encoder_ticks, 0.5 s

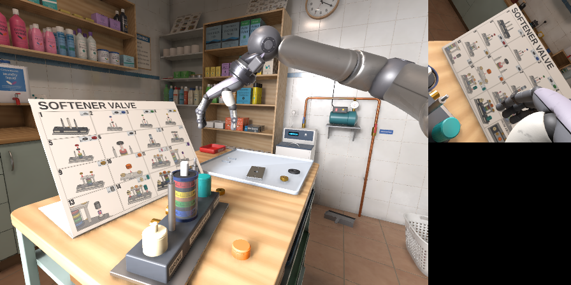R joints 147 72 53 113 -85 -67 26, 478 -237 216, 0 -1 -100, 98 22 0, 67, tips 12 -1 104, 18 79 106, 3 79 106, -11 80 102. Torso joints 726. Base. Camera 229 191 271, 50 -84 -19, -86 -52 3
3719,2873,2652,3335,1080,1282,2347,67,12,-1,104,18,79,106,3,79,106,-11,80,102,726,0,0,2048

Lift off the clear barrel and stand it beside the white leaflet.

3659,2687,2674,3403,1039,1368,2599,67,12,-1,104,18,79,106,3,79,106,-11,80,102,726,0,0,2048
